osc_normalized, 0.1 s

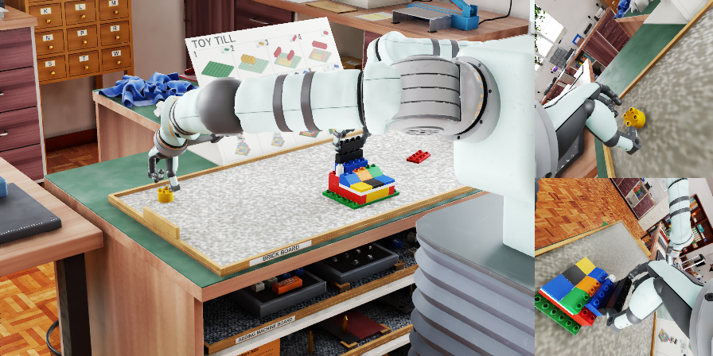R 502 -24 107, 6 0 -100, -3 100 0, 39, tips 12 6 99, 13 77 101, 5 38 53. L 668 323 34, 0 0 -100, -100 -3 0, 29, tips 13 -11 91, 13 -68 91, 6 -36 62. Camera -785 1135 723, 75 -55 -37, -59 -81 1

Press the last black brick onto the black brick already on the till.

[0.000, -0.002, 0.008, 0.000, 0.000, 0.000, 0.41, 0.000, 0.000, 0.000, 0.000, 0.000, 0.000, 0.000, 0.000, 0.000, 0.000, 0.000, 0.000, 0.000, 0.000, 0.000, 0.28, 0.000, 0.000, 0.000, 0.000, 0.000, 0.000, 0.000, 0.000, 0.000]
